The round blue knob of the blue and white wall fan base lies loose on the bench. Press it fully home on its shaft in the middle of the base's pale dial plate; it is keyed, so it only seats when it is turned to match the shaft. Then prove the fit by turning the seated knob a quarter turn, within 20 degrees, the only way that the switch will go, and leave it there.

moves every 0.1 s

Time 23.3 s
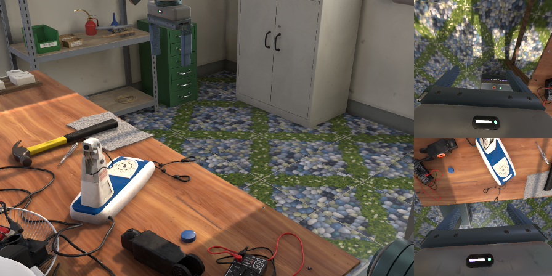C527 R478585516500600500435500576110e512463568 L551644335500600500435500576110e620576393

R502498500 L502499500
hold
R503499499499502500500
R504499497496505499500 L501498500
R506500494493509498500
R508499490490513497500
R509499486487517496500
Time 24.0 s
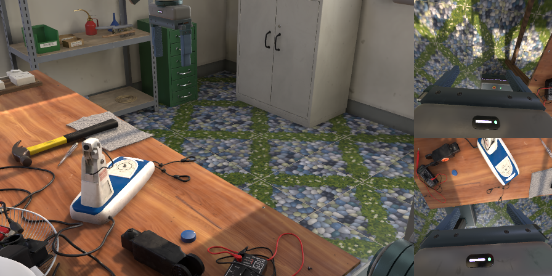C527 R479585515501600495440505580110e512464571 L551644334500600500435500576110e620576393

R511498483484521494500
R511497479481526493500
R510495476478530491500
R508492473476534489500
R506488470473537486500
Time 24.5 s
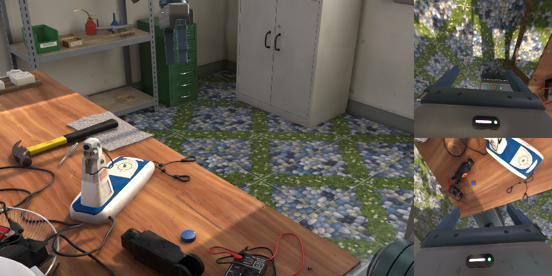C527 R482585506505594467475533591110e515471582 L551643335500600500435500576110e620576393

R503485469471540484500
R499481469469543481500
R495477471468546478500
R491474474466548474500
R487472478465550470500
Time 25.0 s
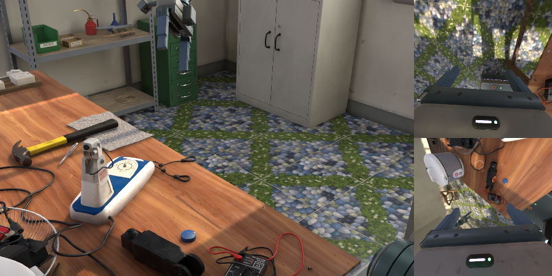C527 R481578493495572430539566565110e521487597 L551643335500600500435500576110e620576393

R483472483463550466500e523558533
R479474488462551463500e524562529
R477478494461550459500
R478484499461549455500
R480491503460547451500
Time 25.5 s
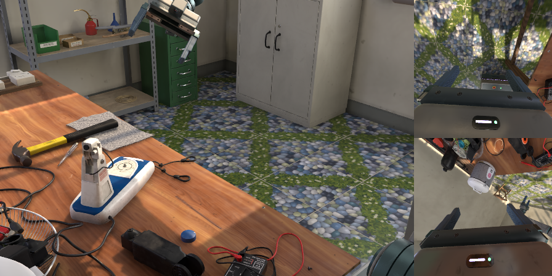C527 R472569488466539414589542484110e530511608 L551643335500600500435500576110e620576393

R483499505459545448500
R488507505459543446500
R493516504460541445500
R494524504463539446500
R490533506468539450500
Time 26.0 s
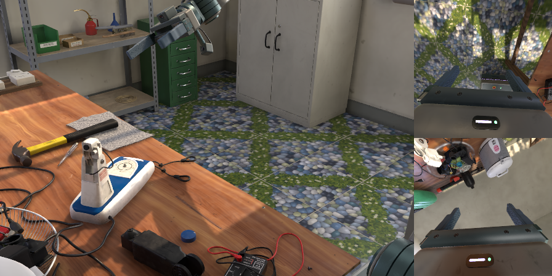C527 R466573490440528425560454434110e543543609 L551643335500600500435500576110e620576393

R485541511476540455500
R483548515484541460500
R486551515489540463500
R494551512492538464500
R503550506494535465500
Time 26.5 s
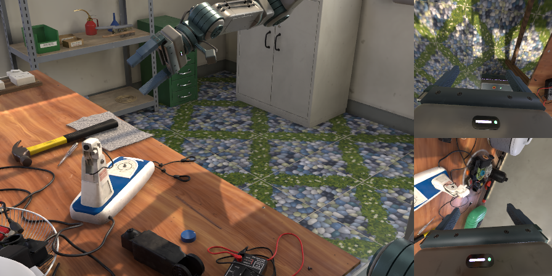C527 R459592495428551454484422439110e551571594 L551643335500600500435500576110e620576393

R512547500495532466500
R519545495495530466500
R524541491496529467500
R526538490497529467500
R527534490498529467500
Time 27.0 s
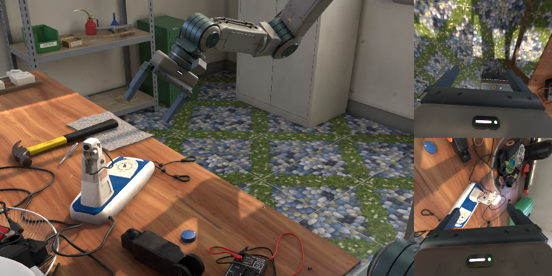C527 R466610493444580477429440464110e554588572 L551643335500600500435500576110e620576393

R526530491499528468500
R526526492500527470500
R526521492501525473500
R525515492503522475500
R524510491503519478500
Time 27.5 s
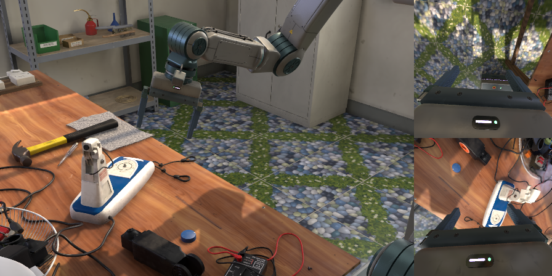C527 R476621490476597492403475496110e552593554 L551643335500600500435500576110e620576393

R522506491504516481500
R519504492503514484500
R516502493503511487500
R513500495503508490500
R509499497502505494500
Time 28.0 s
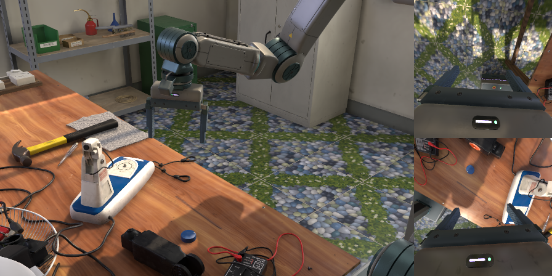C527 R483624486497600499401497514110e550594544 L551643334500600500435500576110e620576393

R506499498
hold
hold
hold
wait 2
R501497501
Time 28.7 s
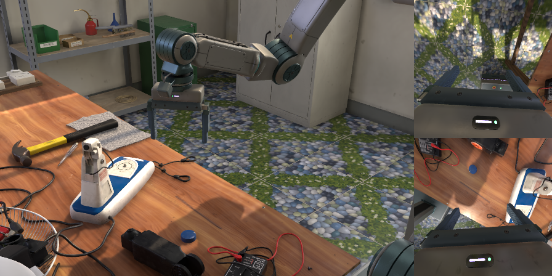C527 R484624486500600500401500516110e550594543 L551643335500600500435500576110e620576393

R502497501
hold
hold
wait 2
R501501500 L501502501
R501508500e499509497 L501508501e498507499
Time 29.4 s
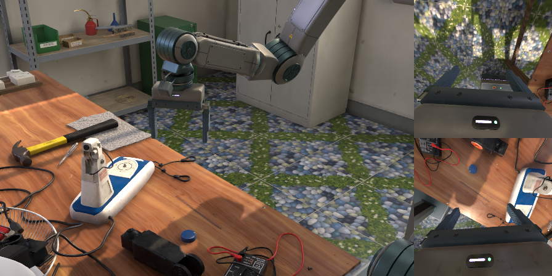C527 R484623486500600500401500516110e550594543 L551644335500600500435500576110e620576393

R501516500e499517497 L501516501e498516499
R501521500e498523497 L501521500e499522499
R501518500e498521497 L501519500e499519498
hold
hold
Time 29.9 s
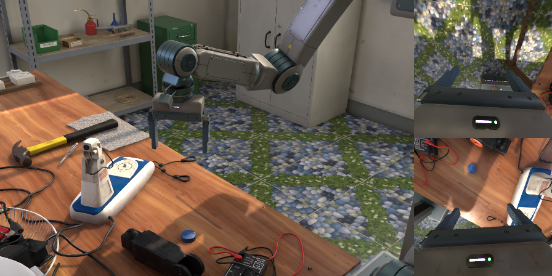C527 R484631486500600500401500516110e550601543 L551651335500600500435500576110e620583393

hold
hold
hold
hold
R501501498500500500460
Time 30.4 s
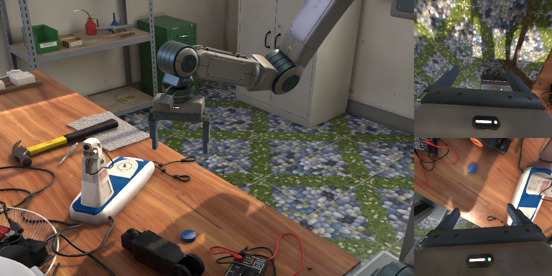C527 R484631486500600500401500516110e550601543 L551651335500600500435500576110e620583393

R503506490500500500460
R505513480500500500460
R508523466
R510532456500500500464
R511540451
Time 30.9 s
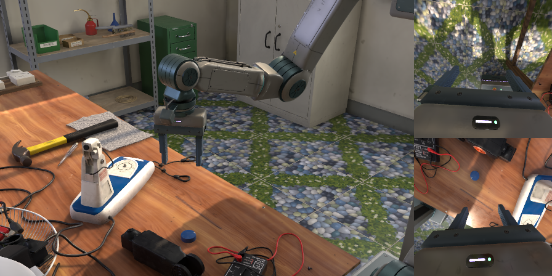C527 R485637477500600500401500517060e554604533 L551651335500600500435500576110e620583393

R511545453
R509548461
R508549470
R505544481
R503534489
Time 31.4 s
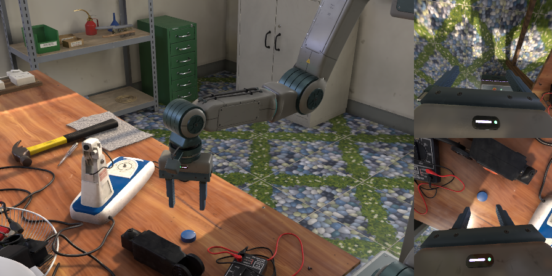C527 R489657462500600500401500516059e560606518 L551651335500600500435500576110e620583393

R502521496
hold
hold
hold
hold
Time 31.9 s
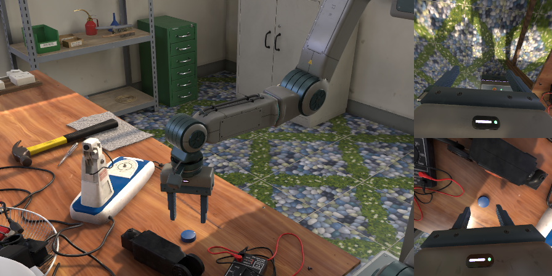C527 R489662461500600500401500516059e561606516 L551651335500600500435500576110e620583393

hold
R500506501
R500514501
R500522501
R500525500
R500524500
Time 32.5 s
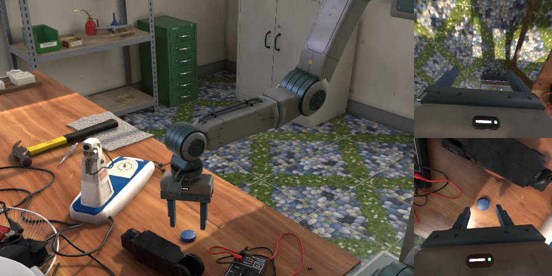C527 R489668461500600500401500517059e561606516 L551651335500600500435500576110e620583393

R501521501
R501515501
R501510501
hold
hold
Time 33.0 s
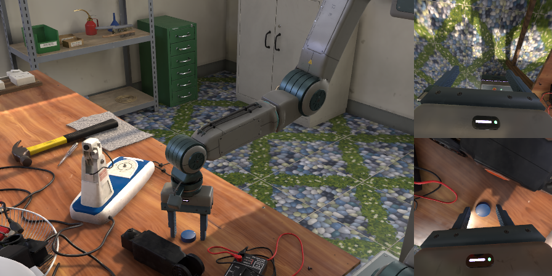C527 R489675461500600500401500517059e560605515 L551651335500600500435500576110e620583393

hold
R501499500500500500460
R501499500500500500460
R501498501500500500460
hold
R500498501500500500460
R501499500500500500465
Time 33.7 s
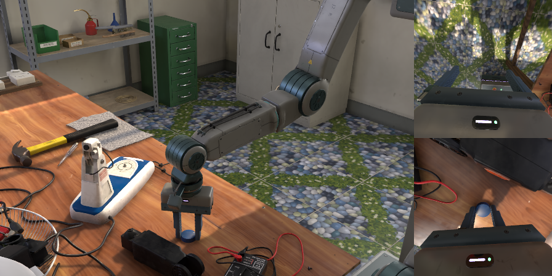C527 R489675461500600500401500516035e560605515 L551651335500600500435500576110e620583393

hold
R501499500
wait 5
R500487502500508500500
R499474506500516500500
R496459516500528500500
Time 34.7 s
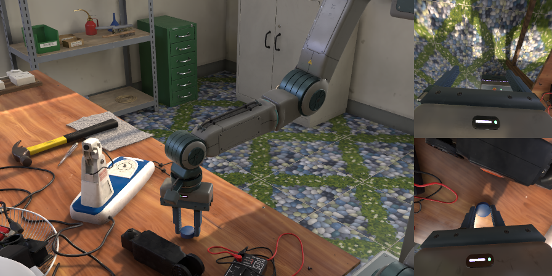C527 R488671461500600500403500526034e560606516 L551651334500600500435500576110e620583393

R494451527500536500500
R489451539500541500500
R484456548500543500500
R479465555500543500500
R475471558500544500500
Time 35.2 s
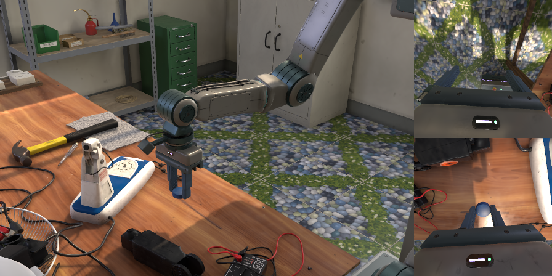C527 R483654478500600500433500574034e556605531 L551651335500600500435500576110e620583393

R471478559500544500500
R468482559500544500500
R464486558500544500500
R462489557500544500500
R459493555500544500500
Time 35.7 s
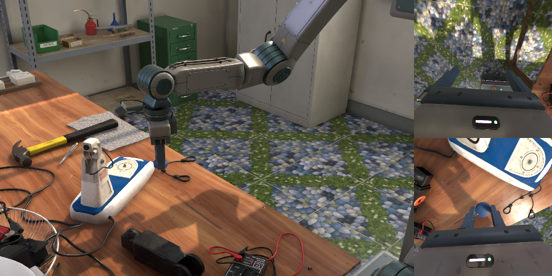C527 R469648502500600500488500599034e546598550 L551651335500600500435500576110e620583393

R457495553500544500500
R454499551500544500500
R452502548500543501500
R453507543500542501500
R456511537500539501500
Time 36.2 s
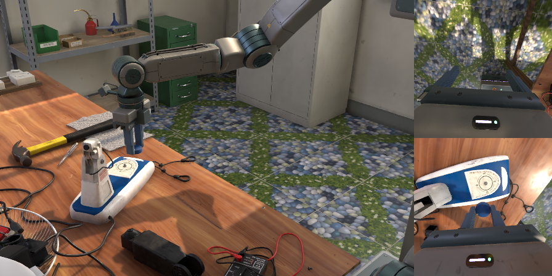C527 R450649521500600500546500589034e534588557 L551651335500600500435500576110e620583393

R467516527500532501500
R478517517501524501500
R489513508501514501500
hold
R500501501500502500500
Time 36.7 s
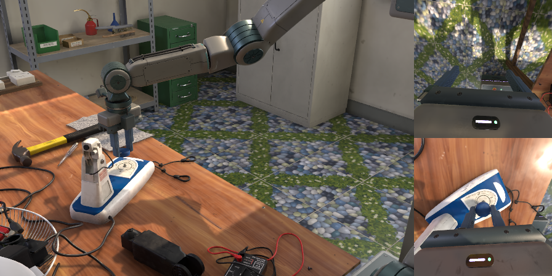C527 R442655527500600500568500573034e528584552 L551651335500600500435500576110e620583393

hold
hold
hold
R501502501
R501506501
R501510501
